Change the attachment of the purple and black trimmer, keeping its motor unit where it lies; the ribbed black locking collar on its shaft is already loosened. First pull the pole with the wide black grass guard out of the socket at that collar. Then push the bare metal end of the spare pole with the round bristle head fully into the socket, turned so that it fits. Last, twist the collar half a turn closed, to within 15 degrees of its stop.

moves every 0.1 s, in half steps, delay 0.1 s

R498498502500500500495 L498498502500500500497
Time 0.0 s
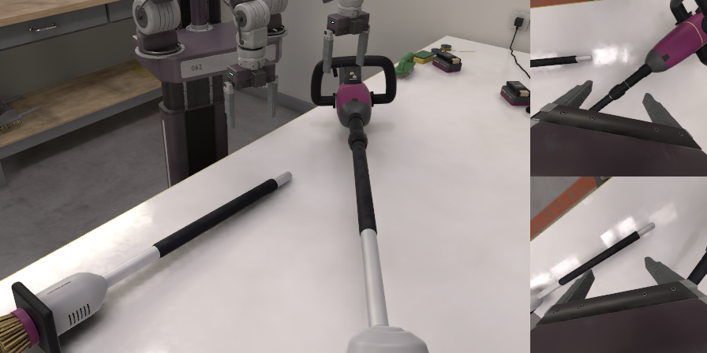C533 R490651546500600500585500552110e453549585 L556634598500600500585500552110e520538643

R504500503501502496500 L498500500500496502500
R513504504505504491489 L500504500498490502495
R525510507512508482500 L502512500499478506500
R541514509517512474493 L502520500497468510497
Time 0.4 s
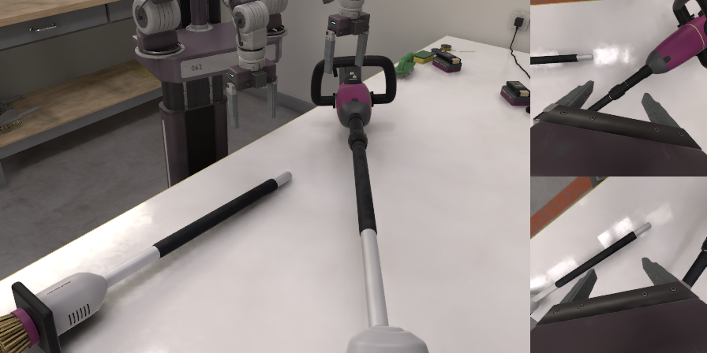C533 R492652547504600503586495550099e453549585 L556635597498600500582502557105e521539643

R558518511521518463500 L503526496496456515500
R572522513526522454491 L505530495496448517497
R586524513526526450500 L507532495496442517500
R594526512521530449490 L507534495496440517500
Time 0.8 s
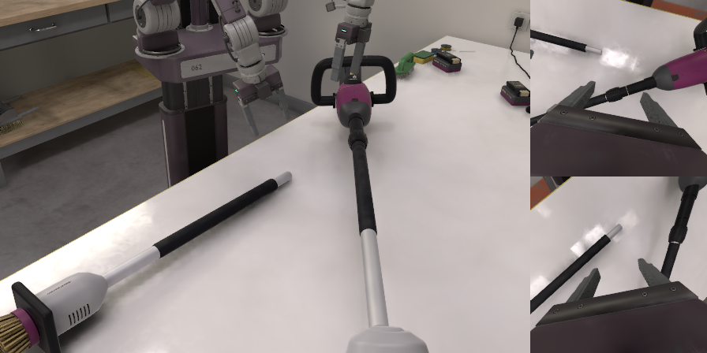C533 R506656549532593517586464535083e453553579 L557641596488599495558511580099e526541641

R602530511516536450500 L507534495494440519500
R612532507508538455491 L509532493494442519495
R616538505499540462500 L509532493494442519500
R618540505492540469500 L509532493494442517500
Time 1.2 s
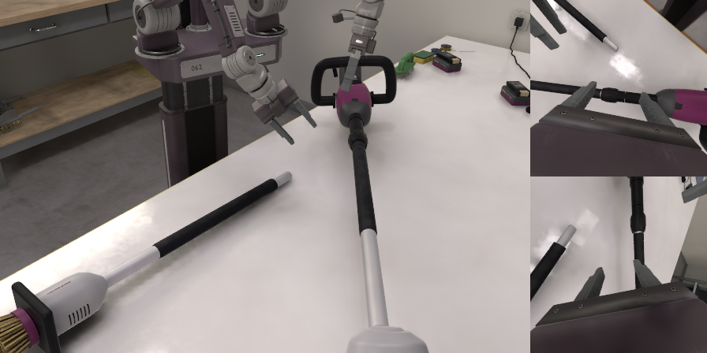C533 R529663551564576513575435510064e457561574 L559648595479597485517519597094e533545640

R607540504485538478500 L509532495496442517497
R593538502482532484500 L509532495496442519500
R573530502485524490500 L509532493494442519500
R551520503489518493500 L511532490494442519500
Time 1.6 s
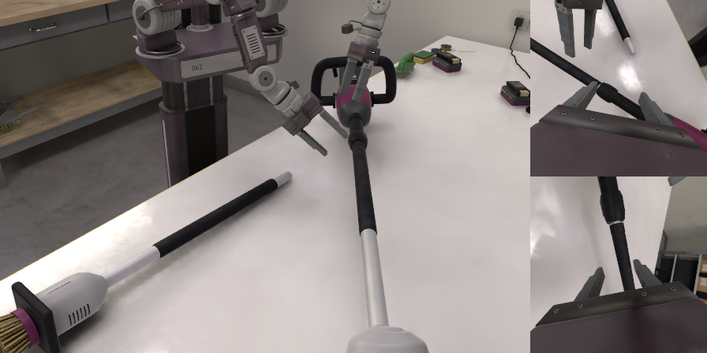C533 R550672551575566489566425499064e471572579 L562655593475593472472521594091e539549640

R527510503494512497500 L511532490496440517495
R510502503 L509532491496440517500
L509532493496442519500
L511532492494442519500
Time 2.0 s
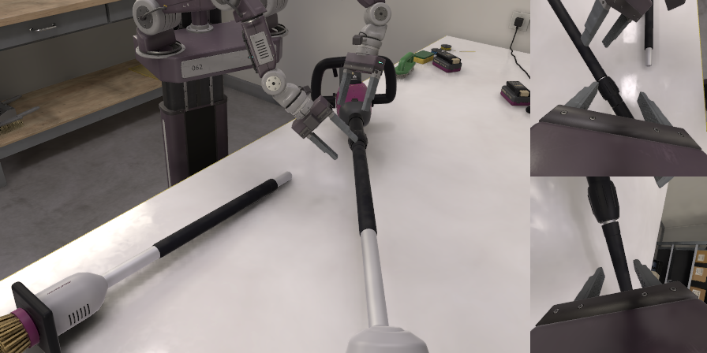C533 R556674551575564481565424497064e476577583 L564663591478588459433517572086e544553641

L513532494494440517495
L513532494496440517500
L513530494496446517500
R496498501 L511526494496452515500
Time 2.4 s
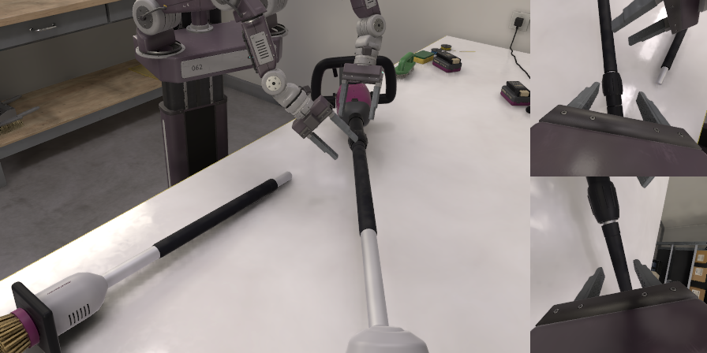C533 R556674552575564481565424498064e476577583 L567669589485585449409509541081e548557641

L508520497497462510500
L504512497499474506500
L502506498499486504500
hold
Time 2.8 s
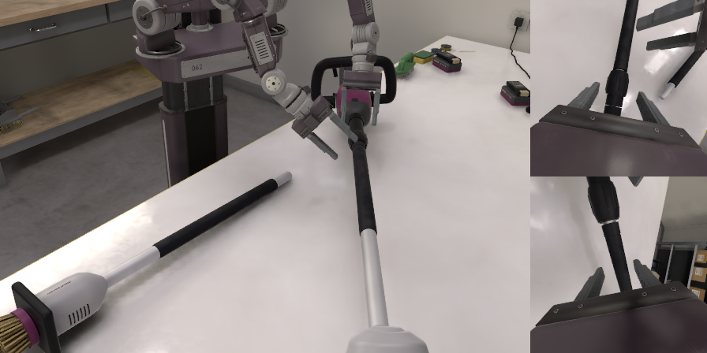C533 R556674552575564481565424498064e476577583 L570674588493583444401500513081e550560640

hold
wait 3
R496496501 L494496501
L492494501
hold
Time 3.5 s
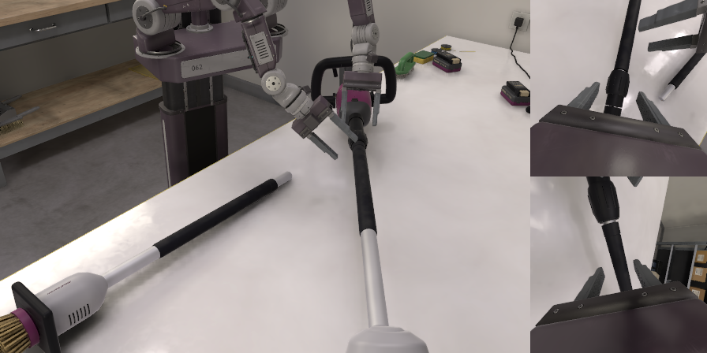C533 R556674552575564481565424498064e476577583 L570674588493583444401500512081e551560640

hold
hold
R502502500 L497504496
R508508497 L497512492
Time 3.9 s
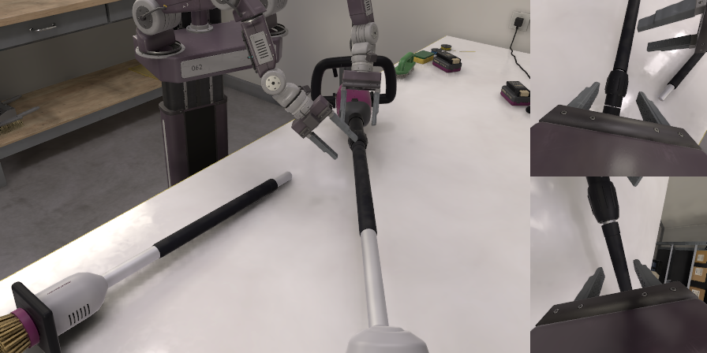C533 R556674551575564481565424498064e476576583 L569674588493583444401500512081e550560640

R518516496 L496520484
R525522493 L495526480
R533528492 L495534474
R535530489 L494540473
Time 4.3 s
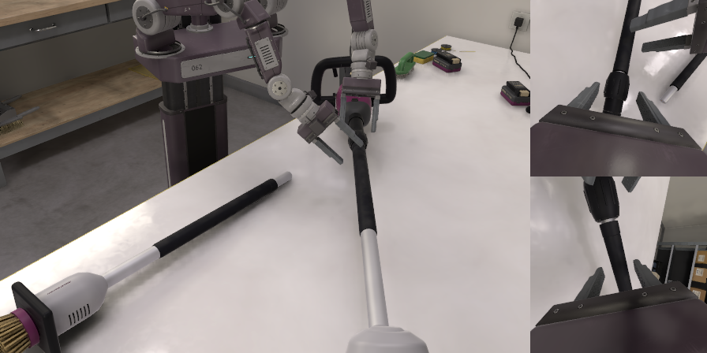C533 R561678550575564482565424498064e478581583 L569679585493583444401500512081e552563637

R533528492 L494540471
R525522493 L494536473
R518514496 L495530478
R510508499498500498460 L494526483
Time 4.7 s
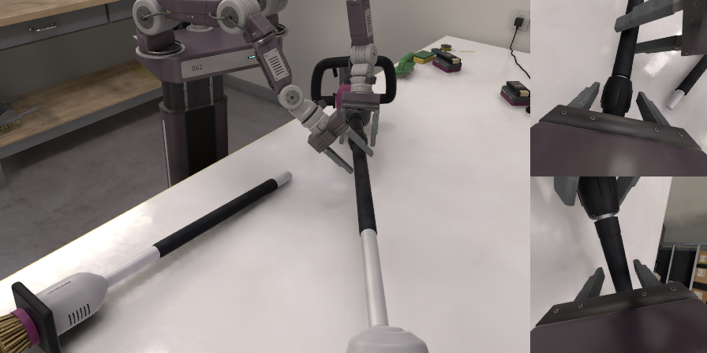C533 R568684548575564482565424498064e481591583 L569688579493583444401500512081e553571632

R502502500498500498460 L494518489
R498498500500500500460 L497510492
R496498501500500500463 L497504496
hold
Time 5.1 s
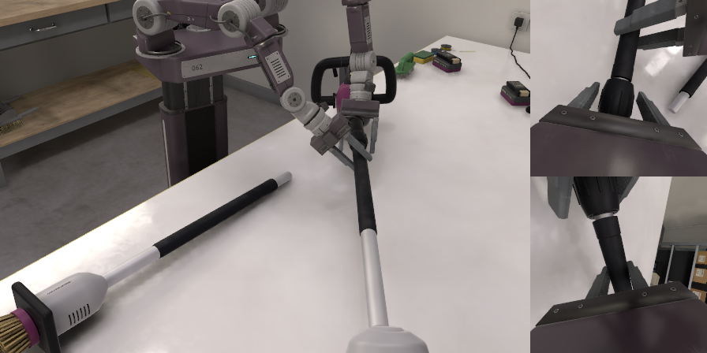C533 R569685548575563481564423498038e481594583 L568692576493583444401500512081e554576629

hold
L498498500500500498460
L498498500500500498460
L496496501500500500460
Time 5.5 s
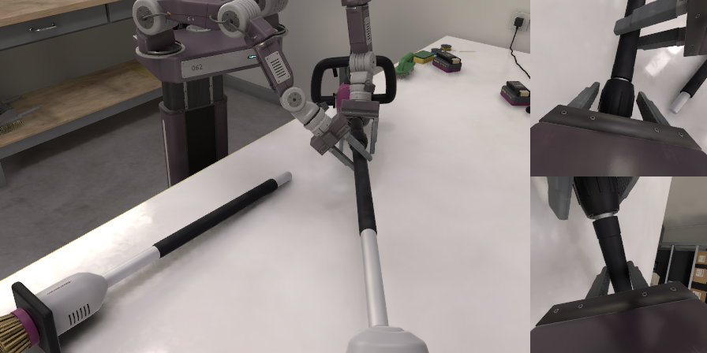C533 R569685548575563481564423498038e481594583 L568692576494583444401500512081e553576629

L496496503500500500460
L492496503500500500460
L494496503500500500490
L494496503500500500490
L494496503500500500490
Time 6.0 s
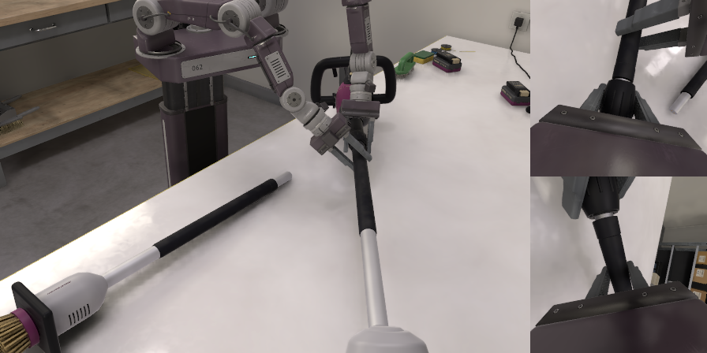C533 R569685548575564481564423498038e481594583 L569692576494583444401500512056e553576629

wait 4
R498498498
R497498494
R496498488
R496498482
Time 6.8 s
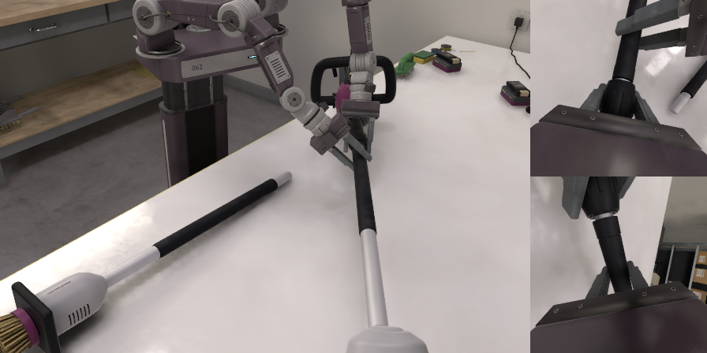C533 R569685548575564481564424498038e481594583 L569692576494583444401500512056e553576629

R495496474
R494496467
R493496461
R493494475 L497494504
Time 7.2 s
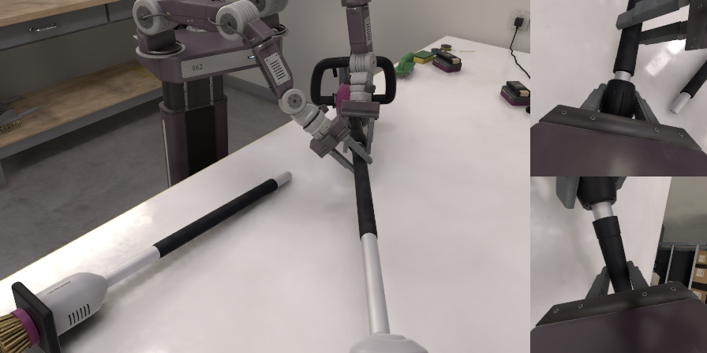C533 R568685544575564482564424498038e480595581 L568692576493583444401500512056e553576628

R493494481
R494494485
R496494486
R497496490
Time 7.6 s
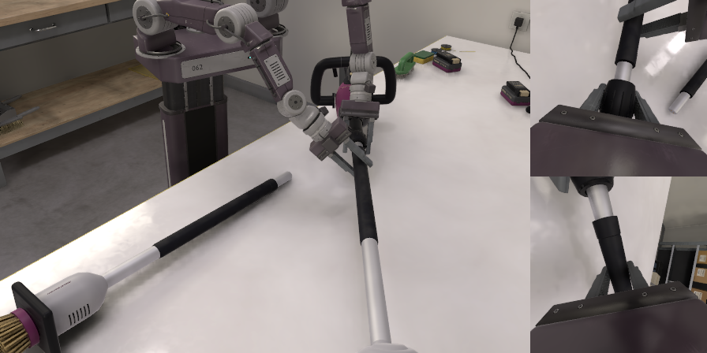C533 R568685540575564482564424498038e479596579 L568692576493583444401500512056e553576628

R497496494
hold
L496494503
hold
hold
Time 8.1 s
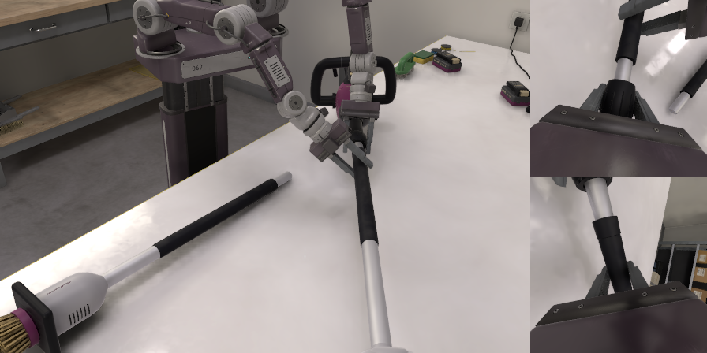C533 R568685539575564482564424498038e479597578 L568692576493583444401500512056e554576629

R497494496
R497494490
R495494480
R494494473
R493494463
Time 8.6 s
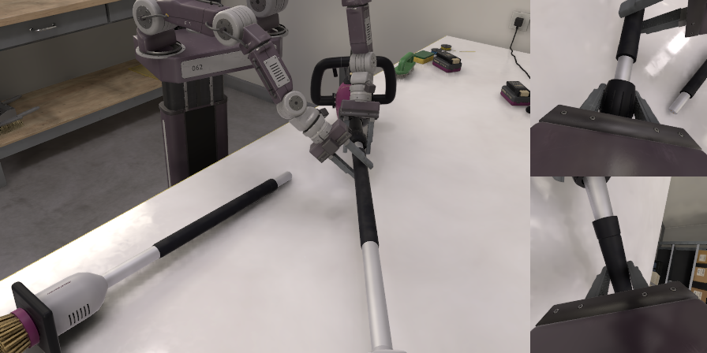C533 R568685537575564482564424498038e478598577 L568692576493583444401500512056e554576629

R492494457
R492492457
R491494463
R493494475
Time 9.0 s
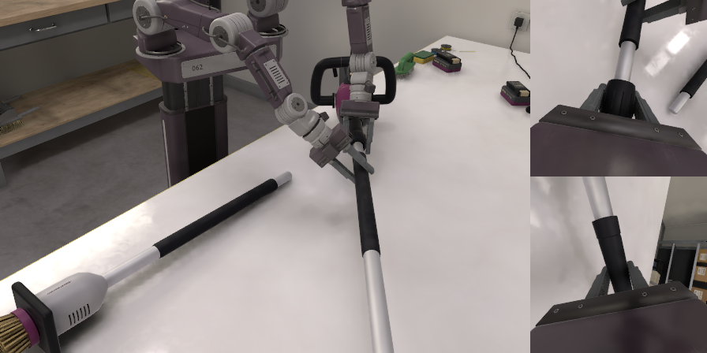C533 R567684530575564482565424498038e476602574 L568692576493583444401500512056e554576629

R494496485
R497494492
hold
R496496501498502500500
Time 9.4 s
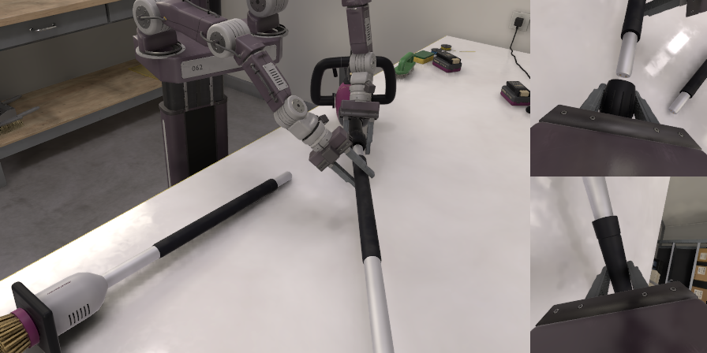C533 R566684526575564482565424498038e474605573 L568692576493583444401500512056e554576629

hold
R494496503
hold
R490498501
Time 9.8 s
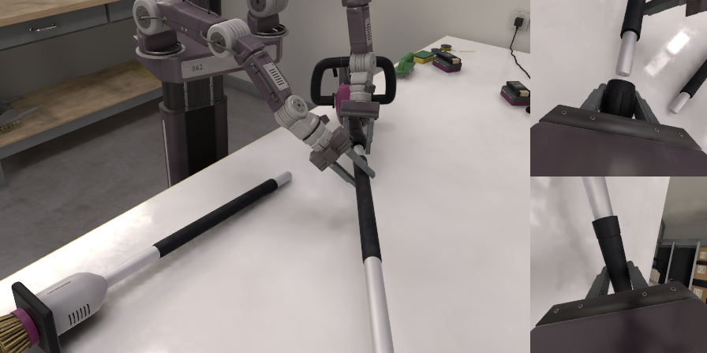C533 R566684525575564481565424498038e475605573 L568692576493583444401500512056e554576629

R484500502498498500500
R474506501
R462514501496496501500
R452520500494494501500
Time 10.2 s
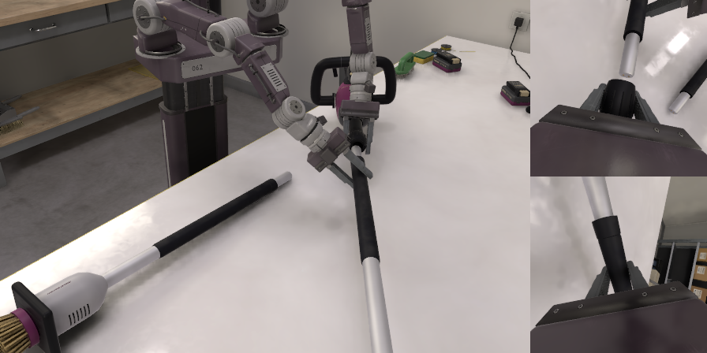C533 R564685525575564481565424499038e474604572 L568692576493583444401500512056e554576629

R441526500494492501500
R435530498494492501500
R433532497494492503500
R433530497494492503500
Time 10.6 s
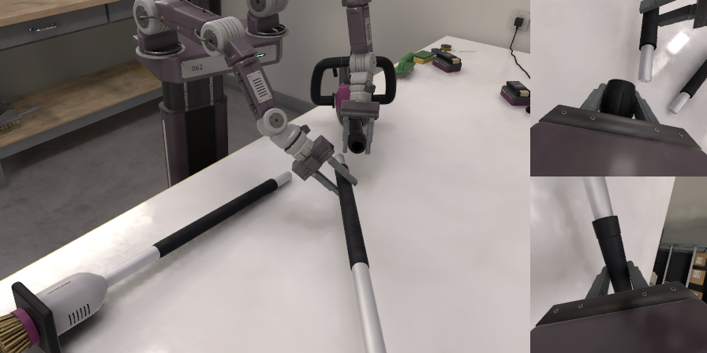C533 R554691524576562483564423505038e470602568 L568692576493583444401500512056e554576629

R433532495494492503500
R437532494494492503500
R443532493495494505500
R451530492495494505500
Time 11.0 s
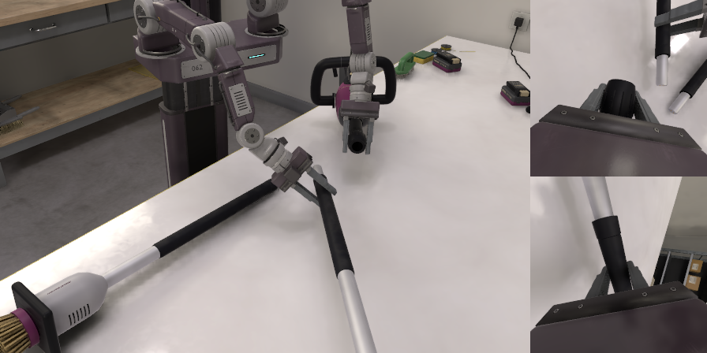C533 R541698523578561486563423512038e464605563 L568692576493582444401500512056e554576629

R460532491495496505500
R475530491495498505500
R485530494495500505500
R491526495495500505500
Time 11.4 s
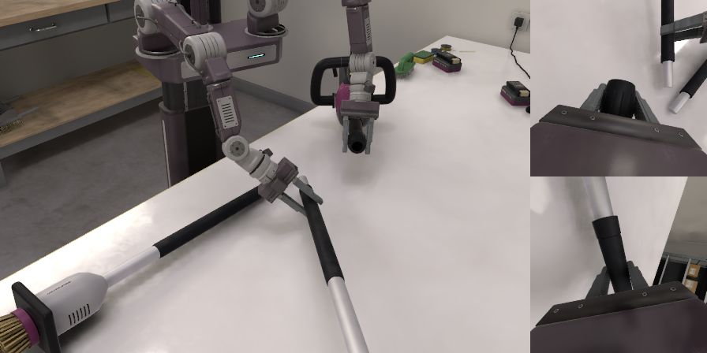C533 R534705521578561487562424517038e460610561 L568692576493582444401500512056e554576629

R495522495
R497516496497502504500
R498510498
R496506499
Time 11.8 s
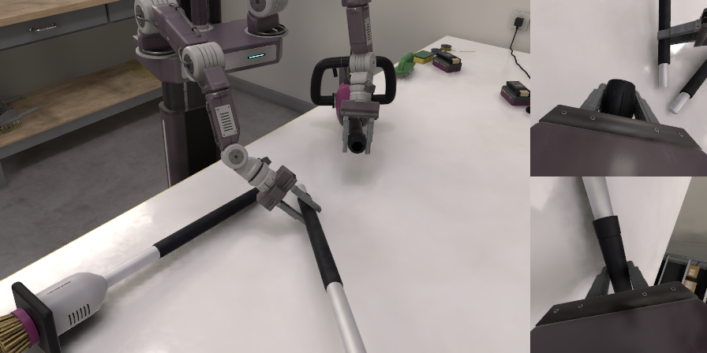C533 R533709520578561486562424519038e459616561 L568692576493582444401500512056e554576629

R496500499499502504500
hold
hold
R496500501498502502518
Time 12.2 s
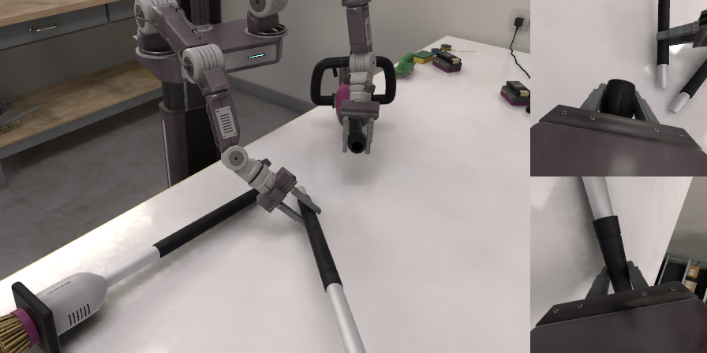C533 R533711520578561486562424520038e459618561 L568692576493582444401500512056e554576629

hold
hold
hold
hold
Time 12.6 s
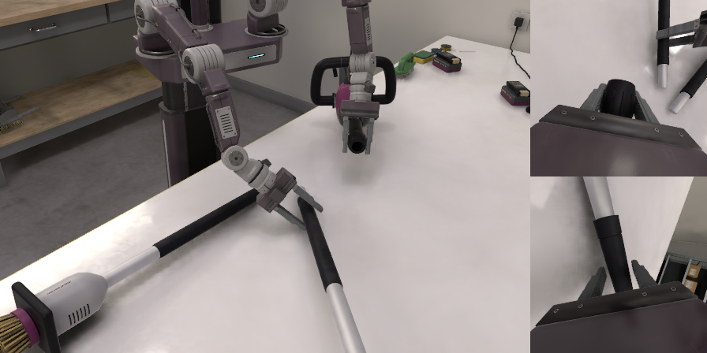C533 R533711520578561485563425520056e459617561 L568692576493582444401500512056e554576629

R498496502
R492492503
R484486504
R471476506
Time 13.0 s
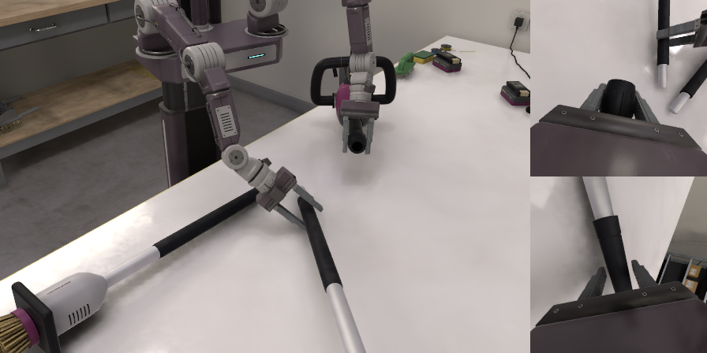C533 R532710520577561485563425520056e459616561 L568692576493582444401500512056e554576629

R457464510
R439454508500502500500 L494494503
R422446502500506502500 L488494504500502500500
R406442488500512502500 L478494505500504502500
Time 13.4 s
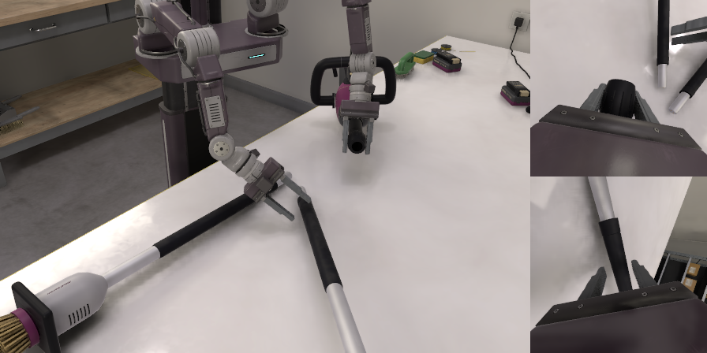C533 R522703521577562483564425519056e456606558 L568692576493582444401500512056e554576629

R396442473498518502500 L467494508500506502500
R390446460499524504500 L455494510503508504500
R382450449499530506500 L445494513503508506500
R377456442499534506500 L441496514503510508500
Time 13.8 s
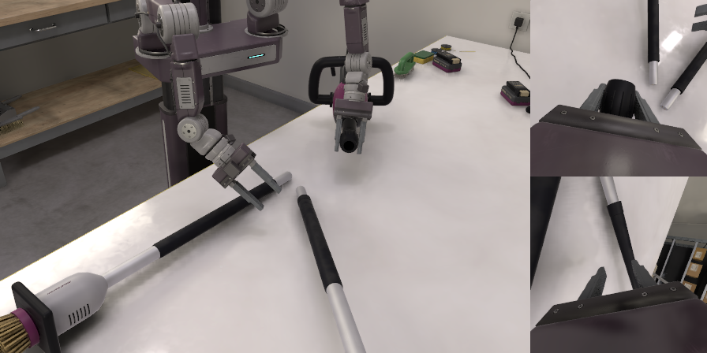C533 R501691514572563472568427510056e446590554 L560692577487582444402496517056e553575628

R373462440499536506500 L439496514503510508500
R371470438497538506500 L440496516503510506500
R369478437497538506500 L440496518503510506500
R369490437497538506497 L438496518503510506500
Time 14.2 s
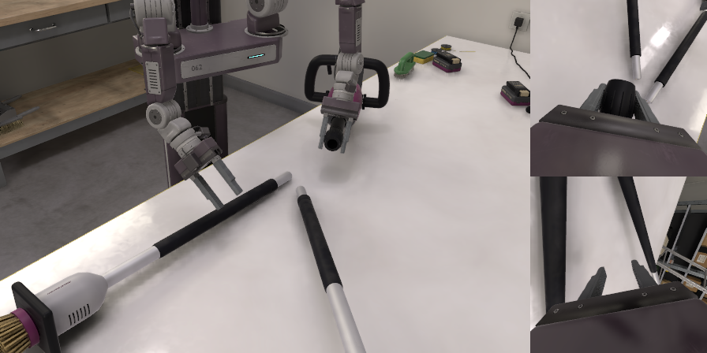C533 R478685503562565456571430495056e432579553 L550692579480582446403492524056e551574626

R367500437497538506500 L436496521503510504500
R367510437497538506500 L434496521503510504500
R367520439497538506500 L434496523502510502500
R369528439497538506500 L435496525502510502500
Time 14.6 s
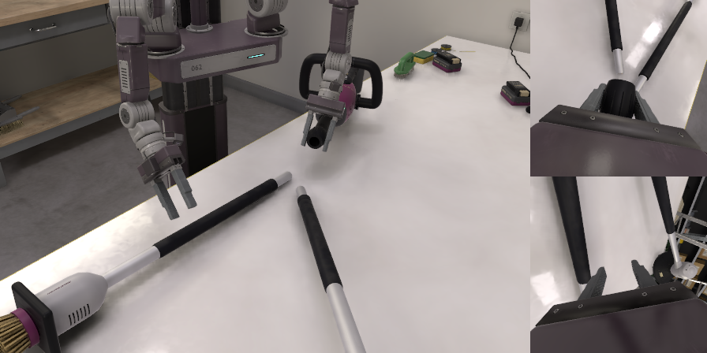C533 R448685488543567439570433476056e420579552 L535692583473582449406489532056e548573624

R369536441497538506500 L433496527502510502500
R378536448497536506500 L435496527502510502500
R393534456499532506500 L435496529502510500500
R417528465499526506500 L435496531502510500500
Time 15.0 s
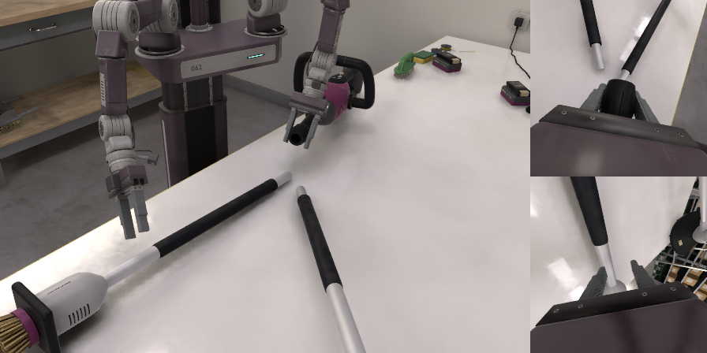C533 R422692476524567430564435460053e410587550 L521692588468582451409489540056e544573621

R442520475499518504500 L438496532502508500500
R466510488498510502500 L444496532502508502500
R485502496 L453496528504506501500
L463496523504504499500
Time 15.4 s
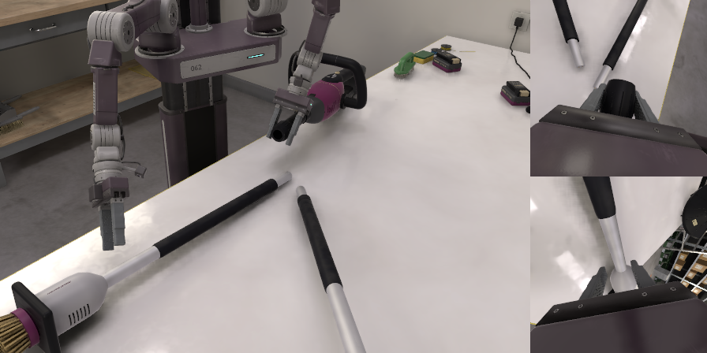C533 R412696472515567427561436454053e407594550 L509692593465582454412489547056e540574617

L476498517502502500500
L485498512
hold
L501496506502498500500
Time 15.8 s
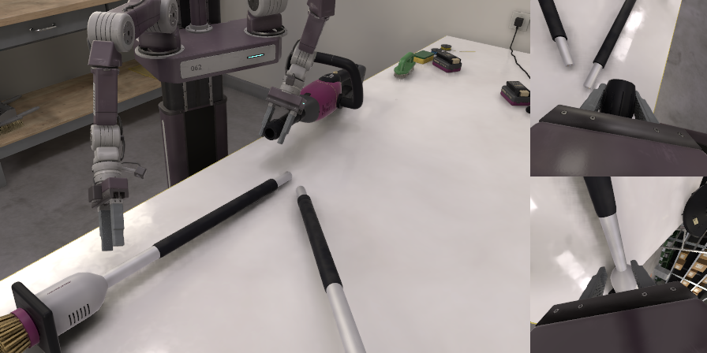C533 R412697471515567427561436454053e407594550 L504692596464582455414489549056e537575614

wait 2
L501496504
hold
R503496504
R503496506
hold
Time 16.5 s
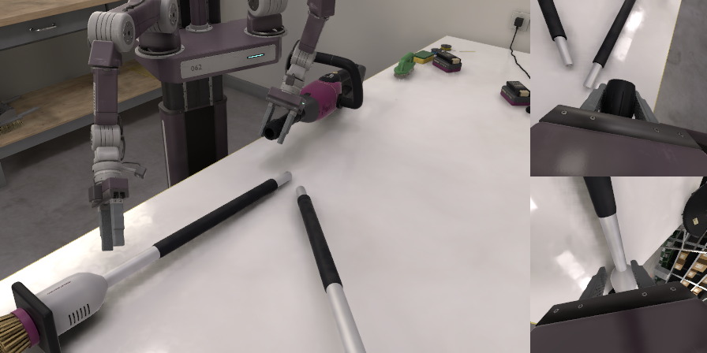C533 R412697471515567427561436454053e407594550 L504692596463582455414488549056e537575614

hold
R500498502
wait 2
R502502498
R503510490
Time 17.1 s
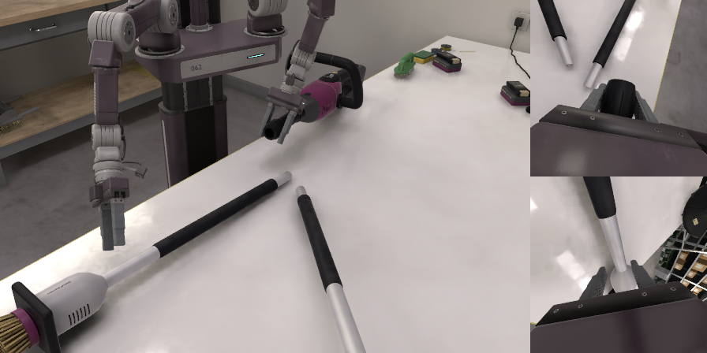C533 R412697472515567427561436454053e407594550 L504692596463582455414488549056e537575614

R505518479
R508526471
R509534462
R509536459
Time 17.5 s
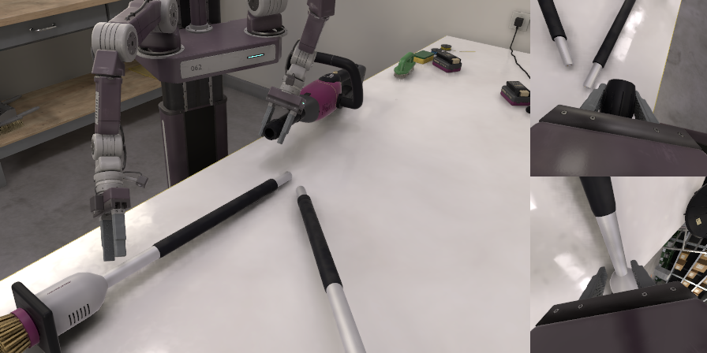C533 R414702466515567427561436454053e408600549 L504692596463582455414488549056e537575614

R507534463
R506528471
R505518479
R502510486
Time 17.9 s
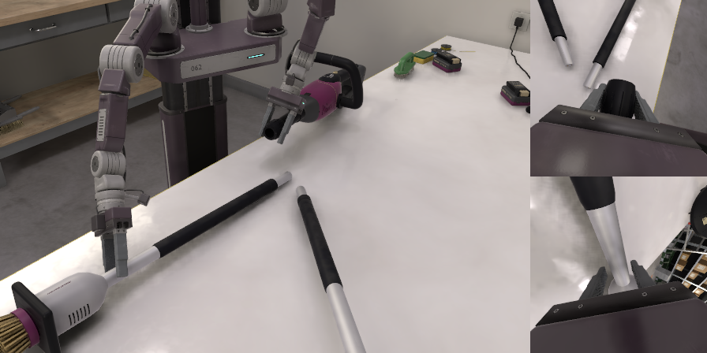C533 R415709458515567427561436454053e410614550 L504692596463582455414488549056e537575614

hold
hold
hold
R500498502500502500460
R500498502500502500460
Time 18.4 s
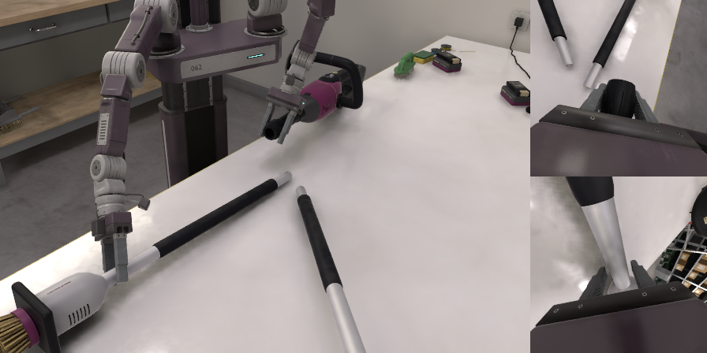C533 R415710457515567427561436454053e411618551 L504692596463582455414488549056e537575614

R501496504500500500460
hold
hold
R499500504500500500467
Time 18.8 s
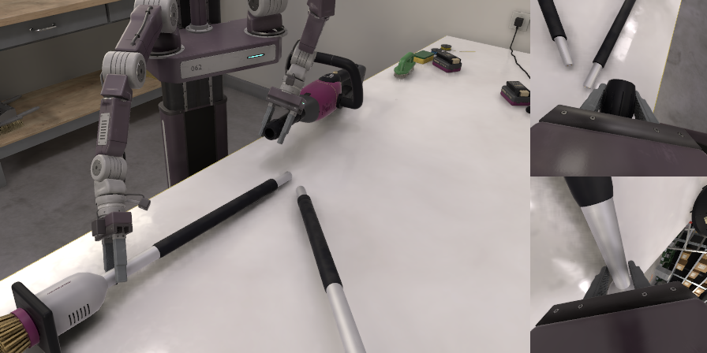C533 R416710457515567427561436454033e411618551 L504692596463582455414488549056e537575614

hold
R499496504
R499490504
R496480501
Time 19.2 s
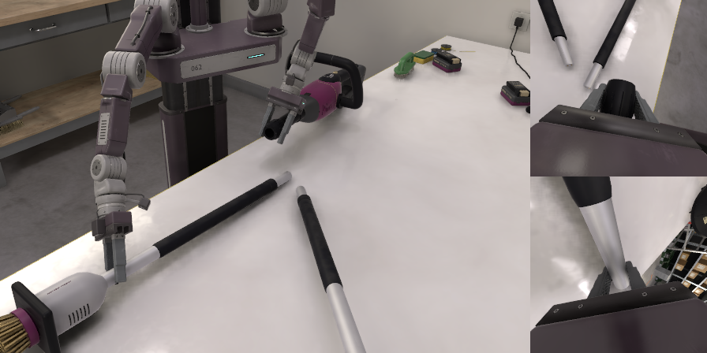C533 R416710457515567427561436454033e411618551 L504692596463582455414488549056e537575614

R495466495
R492450487
R487442478494502503500
R487442476
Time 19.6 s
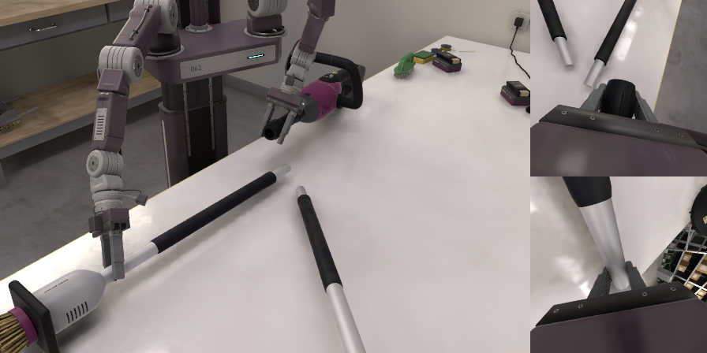C533 R415706456516568429560436452033e410613550 L504692595463582455414488549056e537575614

R487448478
R490462483
R490472485
R495482493
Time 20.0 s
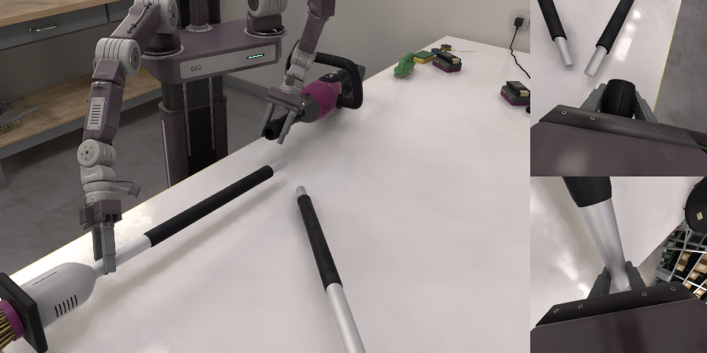C533 R412698452515568428561436453033e409609549 L504692595463582455414488549056e538575614

hold
hold
hold
hold
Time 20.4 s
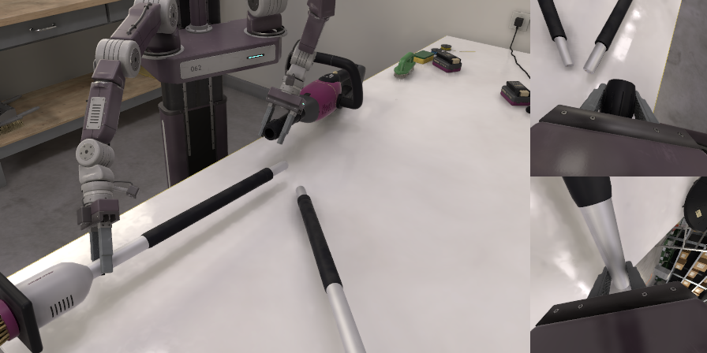C533 R411697450514567427561436453033e409610549 L504692595463582455414488549056e538575614

R501490506
hold
R502486502
R506482503498498500500
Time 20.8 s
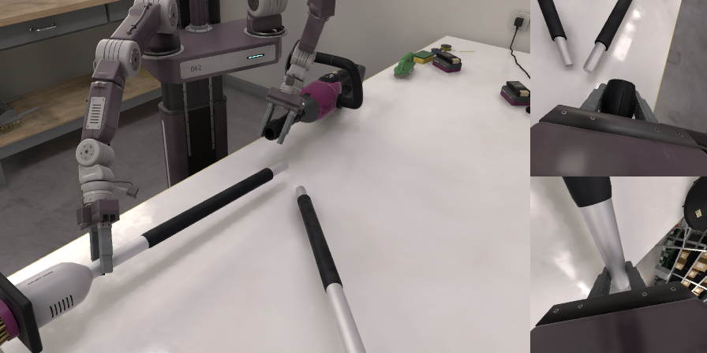C533 R412697450515567427561436453033e409610549 L504692595463582455414488549056e538575614

R512474500498494500500
R514468498498492502500
R517460494496492503500
R521454489496492503500
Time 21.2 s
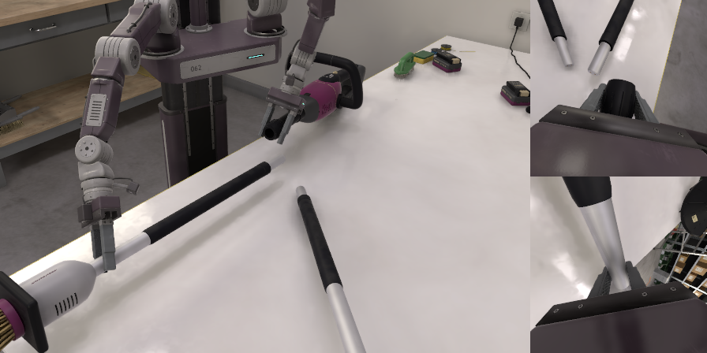C533 R414694450518568429562436455033e409608549 L504692595463582455414488549056e538575614

R527452490498490500500
R527450490496490501500
R525450489494490503500
R525452491496490501500
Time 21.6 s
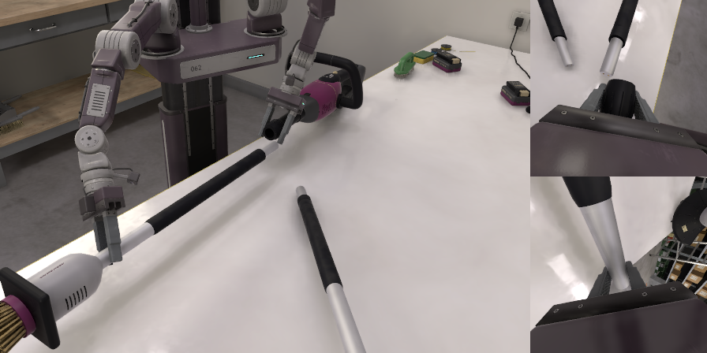C533 R419686448523568430566436460033e410604549 L504692595463582455414488549056e538575614

R522456495498490500500
R515462492496494501500
R511470494
R508478501496498501500
